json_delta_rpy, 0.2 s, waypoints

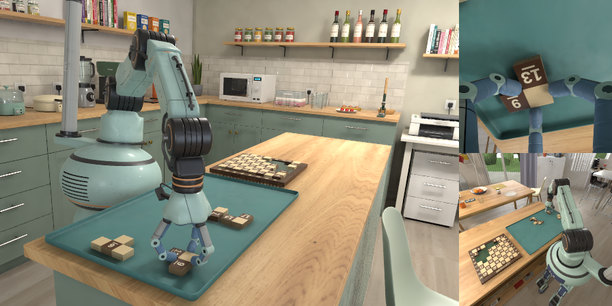R -411 -535 865, -1 -1 -100, 69 -72 0, 36, tips 0 -27 133, 22 13 133, -21 13 133. Base. Camera -940 -890 1245, 87 44 -24, 46 -89 5

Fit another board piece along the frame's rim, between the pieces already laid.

{"arm": {"position": {"x": 0.0, "y": 0.0, "z": 9.0}, "grip": 0.15, "thumb": {"thumb_x": 0.0, "thumb_y": 4.1, "thumb_z": -1.8}, "index": {"index_x": -4.7, "index_y": -2.7, "index_z": -2.4}, "middle": {"middle_x": 4.9, "middle_y": -3.3, "middle_z": -3.1}}, "base": {"forward": -0.1, "left": 0.0, "turn_left": 0.0}}
